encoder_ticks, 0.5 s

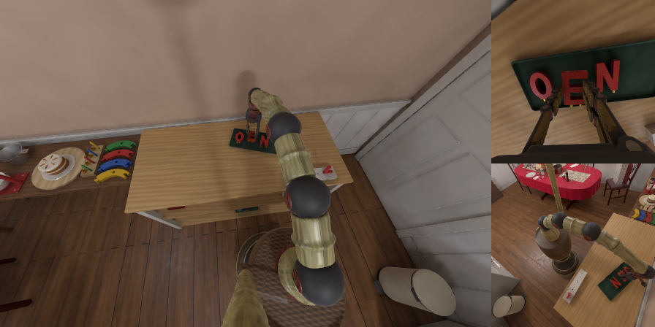R joints -23 58 17 43 4 66 -154, 742 316 870, -11 2 -99, -9 -100 -1, 43. Torso joints 253. Base. Camera 45 211 1726, 48 10 -87, 21 -98 0
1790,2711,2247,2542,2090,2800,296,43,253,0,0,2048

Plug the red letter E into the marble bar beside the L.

1894,2764,2175,2503,2264,3026,611,33,253,0,0,2048
